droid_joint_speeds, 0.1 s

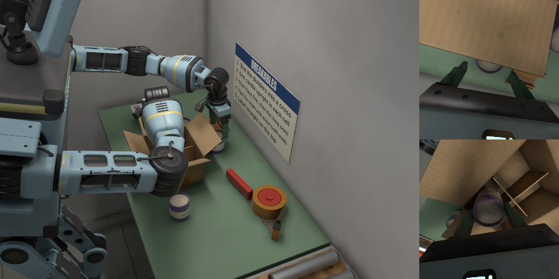R joints 87 0 -87 94 -109 95 -67, 372 82 941, 5 -2 -100, 35 94 0, 65. L joints 81 29 -72 69 -113 86 -129, 588 225 899, 6 0 -100, -23 97 -2, 92. Torso joints 490. Base. Camera 306 -920 1794, 16 76 -63, 98 -21 1

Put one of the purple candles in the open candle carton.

[-0.19, -0.01, -0.21, -0.18, -0.20, -0.25, -0.09, 0.46, -0.11, -0.02, -0.06, -0.04, -0.05, -0.14, 0.01, 0.17, 0.000, 0.000, 0.000, 0.00]
